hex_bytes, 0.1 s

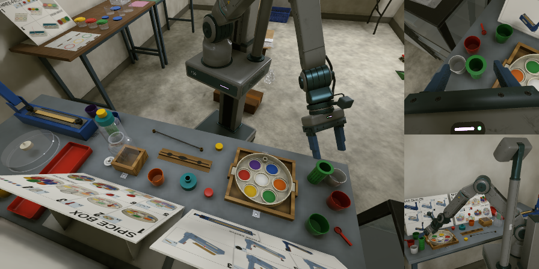R 372 482 318, 23 70 -68, -95 1 -31, 80. Base. Camera 626, -3 77 63, 100 4 0

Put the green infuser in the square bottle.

8077FB7FF8067F27EC45D800800800
